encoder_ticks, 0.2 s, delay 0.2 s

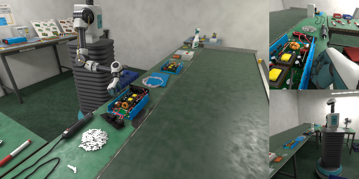R joints 5 23 83 -27 -77 129, 429 -530 13, 48 -25 -84, -39 -92 5, 0, tips 18 39 106, 19 53 108, 7 44 67, -10 41 60, -21 40 54. Torso joints 330. Base. Camera 751 -1349 556, -23 85 -48, 97 26 0
2102,2313,2995,1741,1175,3516,0,18,39,106,19,53,108,7,44,67,-10,41,60,-21,40,54,330,0,0,2048

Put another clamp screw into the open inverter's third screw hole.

2106,2312,2989,1740,1178,3516,0,18,41,105,20,51,106,7,44,68,-10,41,60,-21,40,55,330,0,0,2048
